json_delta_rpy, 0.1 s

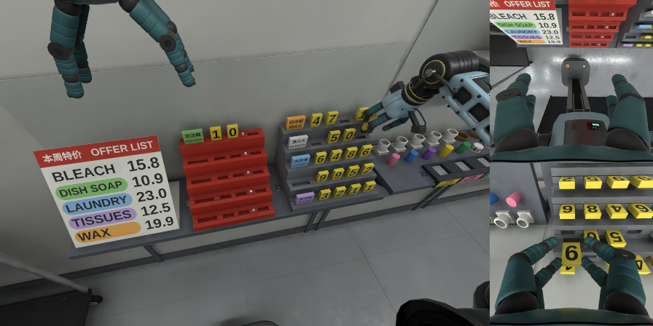R 555 -504 1045, 39 -1 -92, 0 100 -1, 35, tips 19 -26 131, 19 26 131, -19 22 132, -19 -21 132. L 418 68 1319, 0 0 -100, 0 -100 0, 112, tips 19 66 131, 19 -66 131, -19 -66 131, -19 66 131. Base. Head -11 49. Camera 131 -18 1451, 65 -13 -75, -20 -98 0

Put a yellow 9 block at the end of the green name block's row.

{"right": {"position": {"x": 0.4, "y": 22.6, "z": 3.0}}, "left": {"position": {"x": -0.4, "y": -0.1, "z": 0.1}}}
